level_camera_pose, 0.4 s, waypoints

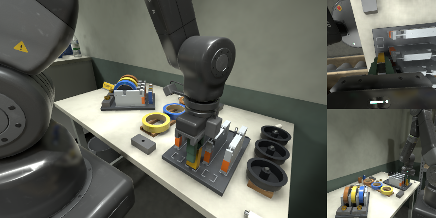R 77 271 280, 0 100 0, 64 0 77, 17. Base. Camera 331, 0 46 89, 100 -1 0
R519568320500600500564500577017 B500500500

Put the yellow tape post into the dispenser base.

R519572320500600500564500577000
